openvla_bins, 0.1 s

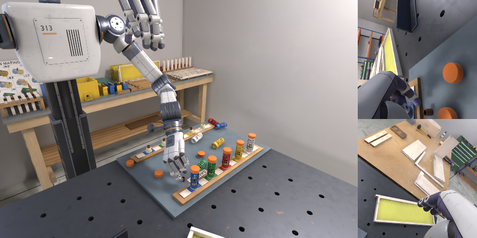R -77 -164 439, -1 90 43, 65 33 -69, 96, tips 15 -12 123, 21 106 124, 4 106 125, -13 107 122, -28 104 102. L 11 187 719, 46 86 21, 34 -39 85, 14, tips 15 -26 124, 15 -68 126, 6 -43 74, -10 -40 66, -21 -39 60. Base. Camera 1378, 1 -90 -43

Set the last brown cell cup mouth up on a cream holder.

128 128 128 128 128 128 255 128 128 128 128 128 128 128 128 128 128 128 128 128 128 128 129 131 129 128 128 128 27 128 125 128 128 132 128 128 128 128 128 128 128 128 128 128 128 128 128
